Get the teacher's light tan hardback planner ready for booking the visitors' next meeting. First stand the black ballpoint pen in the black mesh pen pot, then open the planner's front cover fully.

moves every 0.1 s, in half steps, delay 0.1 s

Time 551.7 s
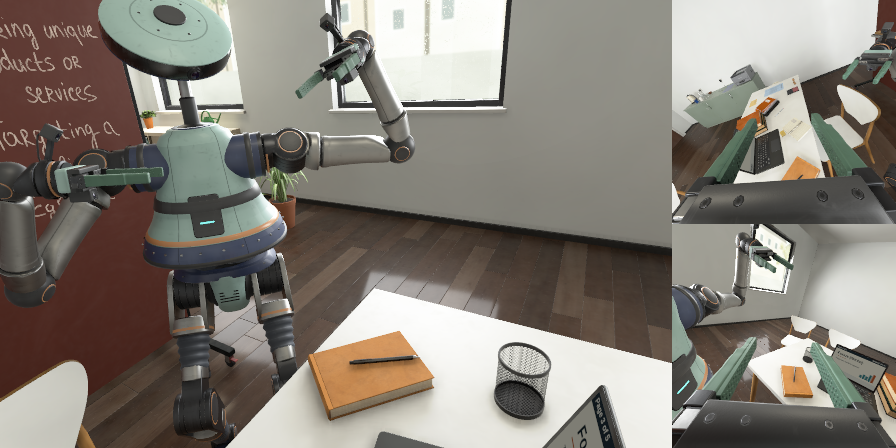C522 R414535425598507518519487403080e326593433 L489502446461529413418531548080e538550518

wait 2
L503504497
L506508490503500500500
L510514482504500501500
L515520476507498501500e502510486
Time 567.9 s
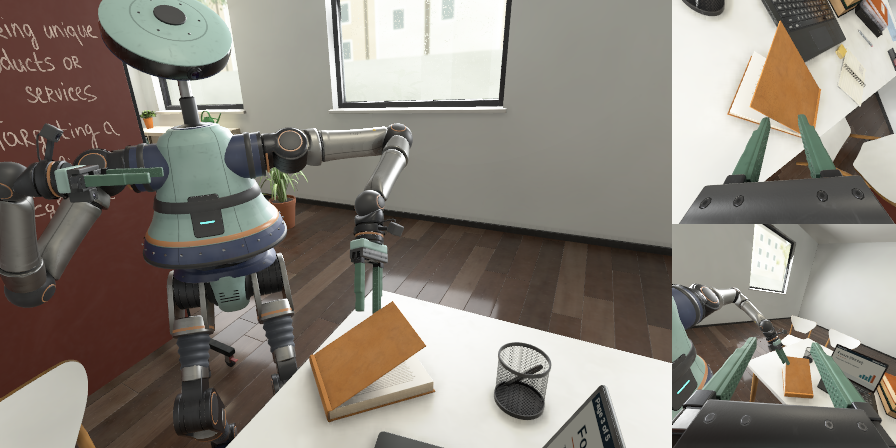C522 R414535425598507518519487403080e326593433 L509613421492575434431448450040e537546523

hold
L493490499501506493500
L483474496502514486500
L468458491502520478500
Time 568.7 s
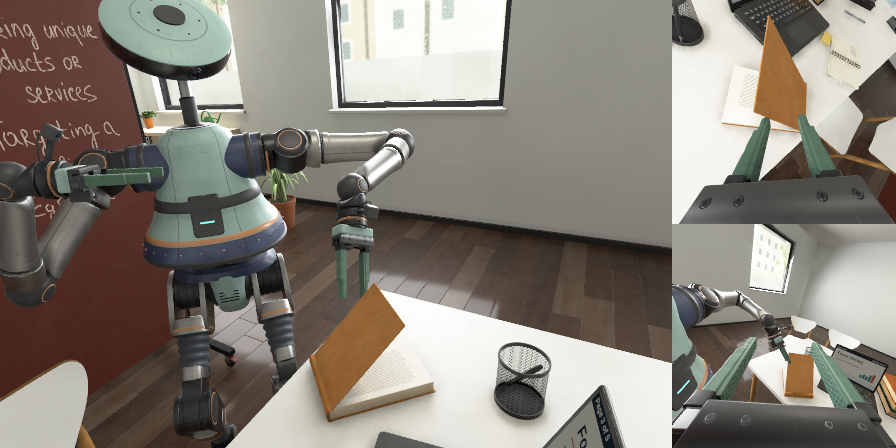C522 R414535425598507518519487403080e326593433 L498601418497579439413468463039e538552512

L427498462510518466483e483558368
L432518459510518466500e467554368
L442522460509518468491
L445518467507520470500
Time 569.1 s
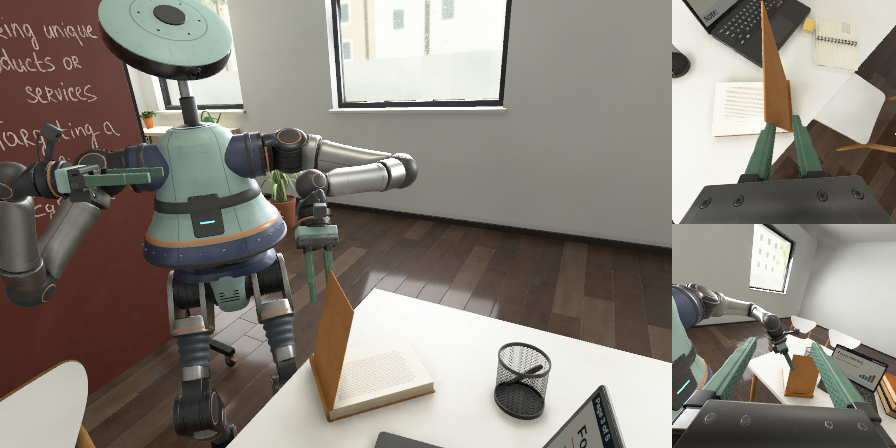C522 R414535425598507518519487403080e326593433 L485601411507582443404490473019e534561491

L442514475507522470504
L446514481506524471500
L447518482506528474506
L450524485505528475500
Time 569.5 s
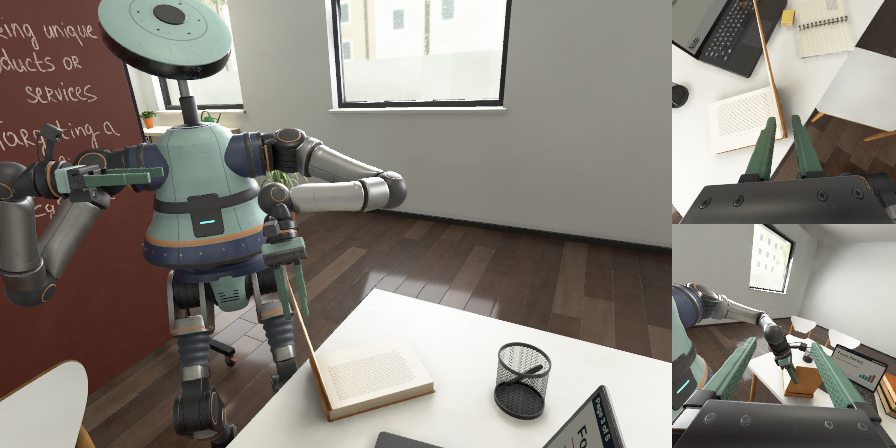C522 R414535425598507518519487403080e326593433 L472604405517583446401513489022e524566471

L452528486502528476505
L456534487502528476500
L459538487504528477506
L463542488505528475500
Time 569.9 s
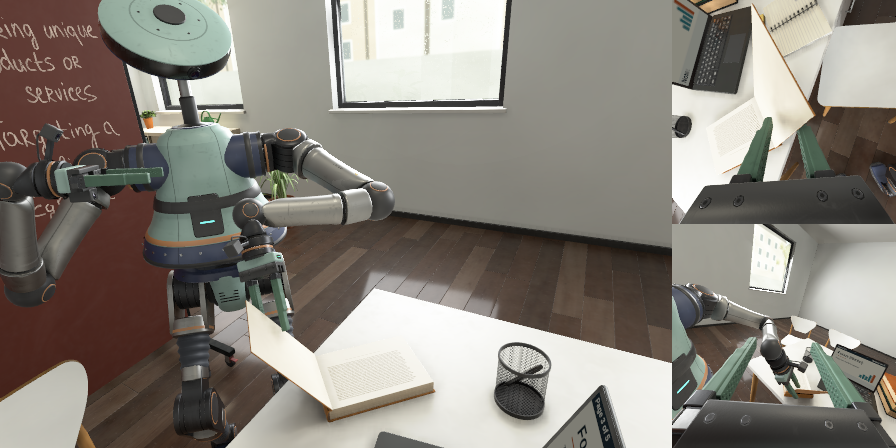C522 R414535425598507518519487403080e326593433 L462611402521581445406532510033e515568461

L466544490503528474504
L474546491503528474500
L478548492505526475504
L481548492506526474500
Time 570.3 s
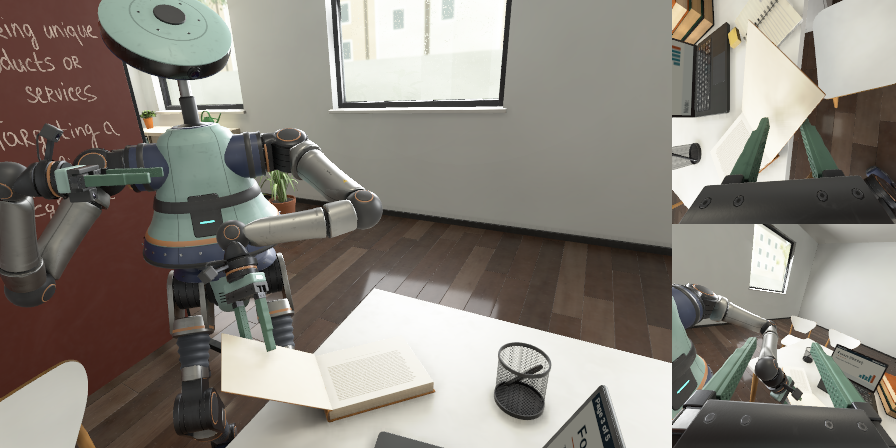C522 R414535425598507518519487403080e326593433 L455620399525578443418549530043e508571456

L483546496505526475500
L487538497504522480500
L493528499504516485500
L496514499
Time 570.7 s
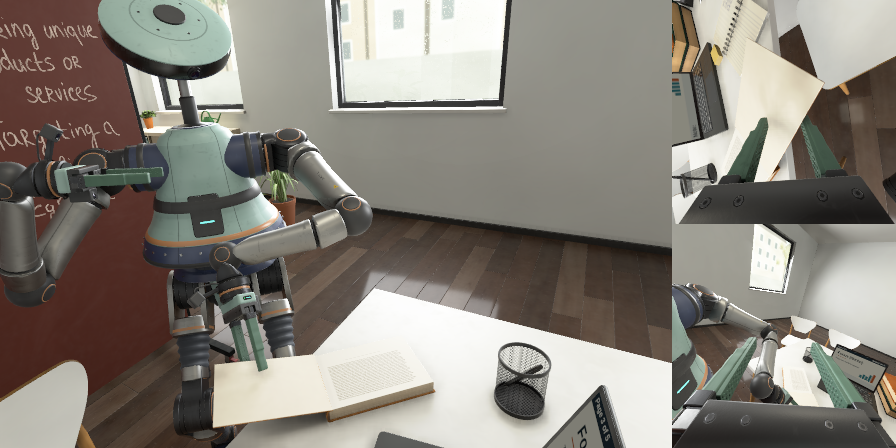C522 R414535425598507518519487403080e326593433 L452630398529575441436561547047e501573452

L497504500501502498500
L500500500
hold
hold
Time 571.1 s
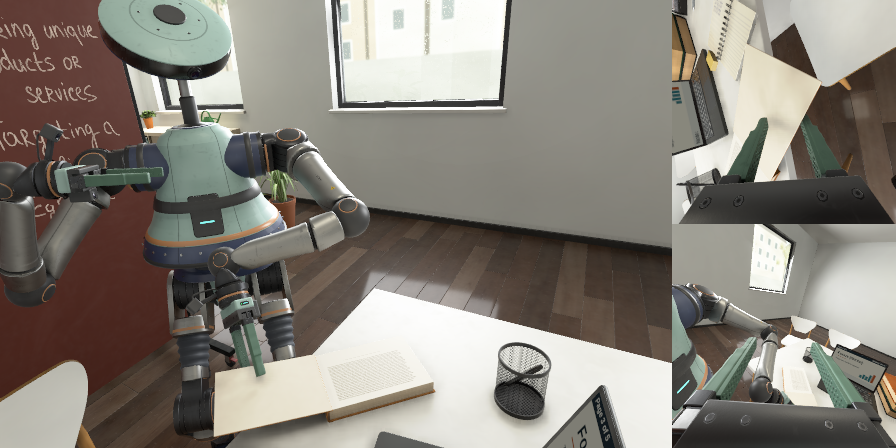C522 R414535425598507518519487403080e326593433 L451632398529575441439562549047e501573452

hold
L496498515e502482491
L491498532499502502506e496474486
L488490545e493468484
L488480552500500500522e491460479
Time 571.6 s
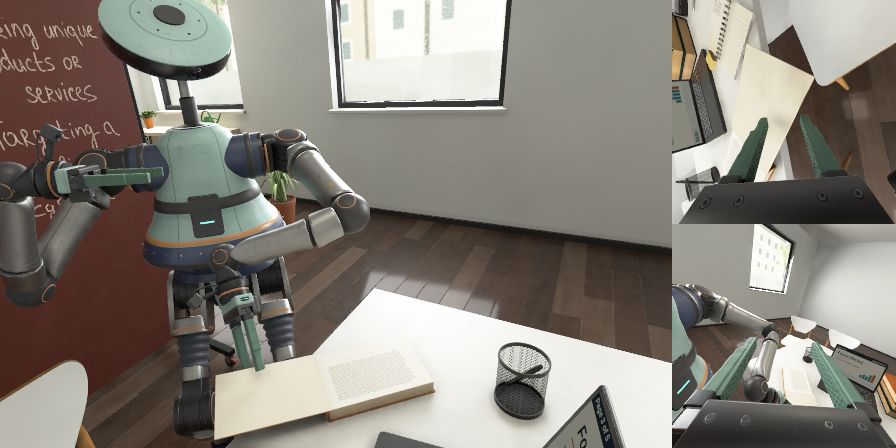C522 R414535425598507518519487403080e326593433 L450631404528575440439562549053e501568450

L485458552e485438472
L486440551501500498518e482420469
L491438542e481426476
L494454532e489444485
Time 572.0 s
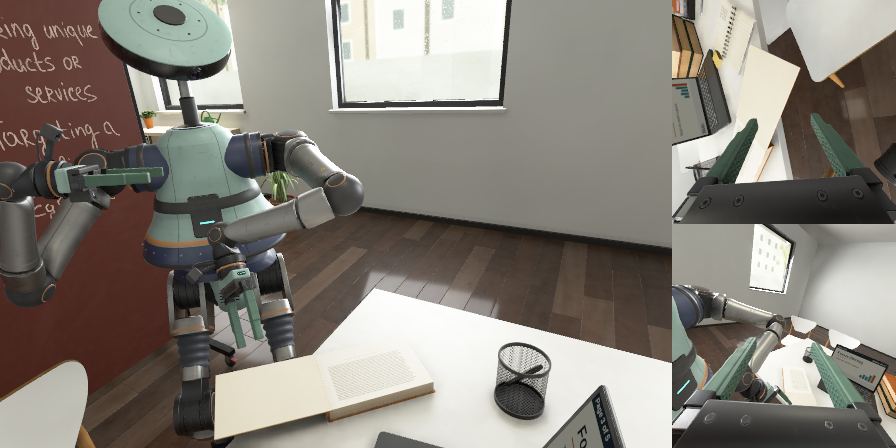C522 R414535425598507518519487403080e326593433 L447620414528575440439562549080e497554444

L497474516e494464492
Le497490497
hold
hold
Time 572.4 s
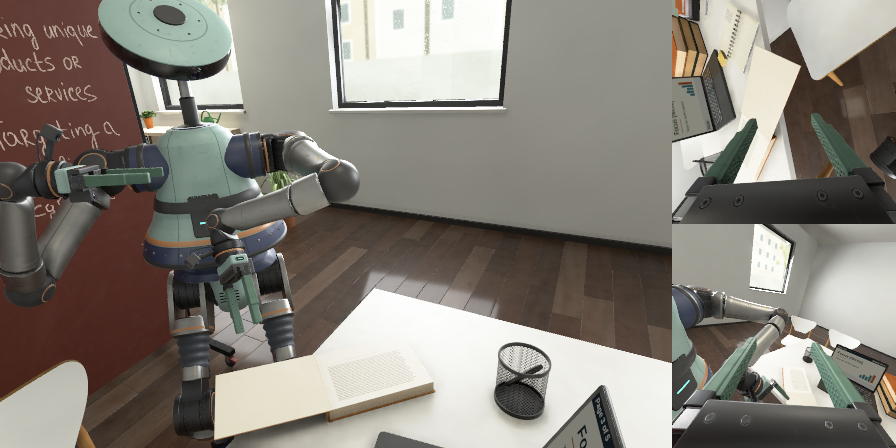C522 R414535425598507518519487403080e326593433 L446616416528575440439562549080e496549443

hold
L500500500
hold
hold
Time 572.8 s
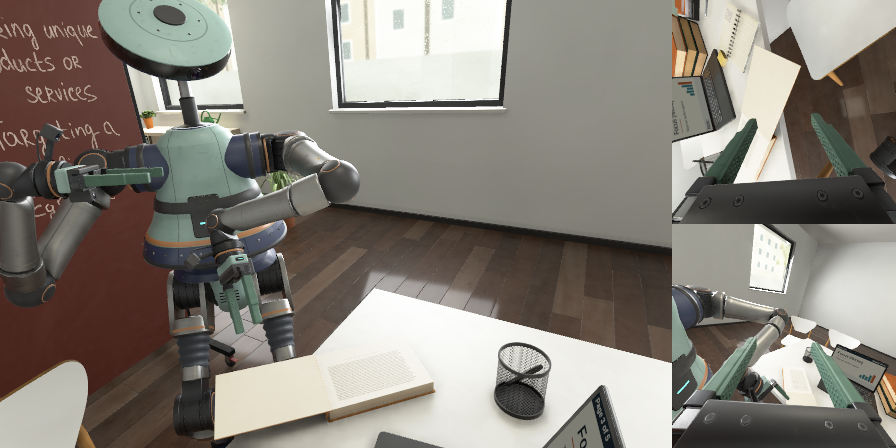C522 R414535425598507518519487403080e326593433 L447616416528575440439562549080e496550443

hold
hold
hold
hold
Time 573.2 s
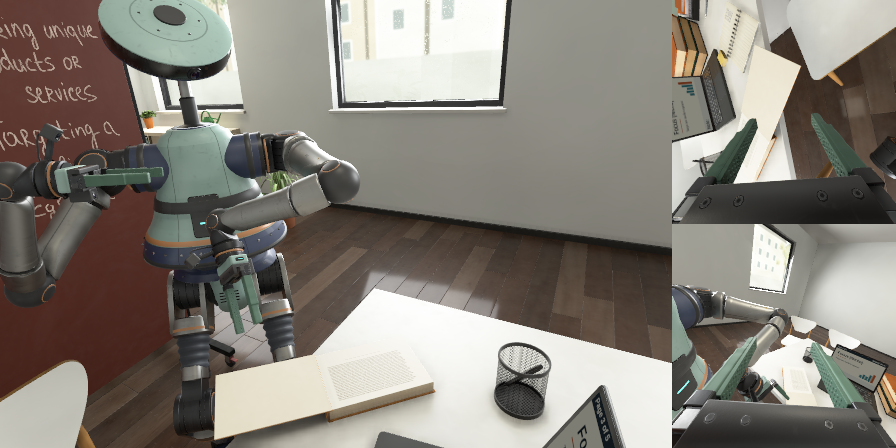C522 R414535425598507518519487403080e326593433 L446616416528575440439562549080e496550443

done
